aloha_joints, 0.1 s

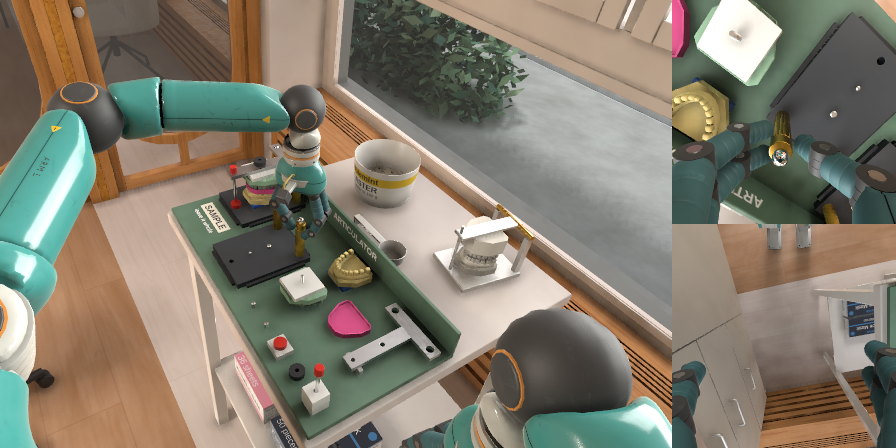R joints 123 51 -73 100 112 -96 -12, 436 -55 1080, 0 0 -100, 0 100 0, 126, tips 0 -75 146, 12 74 147, -12 74 147. L joints 93 93 -76 83 -77 86 145, 493 494 960, 0 0 -100, -69 72 -1, 16, tips 0 17 145, 12 -16 147, -12 -16 147. Torso joints 439. Camera 238 -143 1553, 35 68 -65, 91 -40 7
[1.617, 1.626, -1.319, 1.450, -1.350, 1.499, 2.532, 0.13, 0.000, 0.017, 0.145, 0.012, -0.016, 0.147, -0.012, -0.016, 0.147, 2.147, 0.898, -1.277, 1.751, 1.953, -1.677, -0.213, 1.00, 0.000, -0.075, 0.146, 0.012, 0.074, 0.147, -0.012, 0.074, 0.147, 0.439]

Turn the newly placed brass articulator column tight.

[1.617, 1.631, -1.316, 1.461, -1.351, 1.500, 2.843, 0.06, 0.000, 0.012, 0.145, 0.012, -0.011, 0.147, -0.012, -0.011, 0.147, 2.148, 0.899, -1.276, 1.753, 1.954, -1.677, -0.212, 1.00, 0.000, -0.075, 0.146, 0.012, 0.074, 0.147, -0.012, 0.074, 0.147, 0.439]
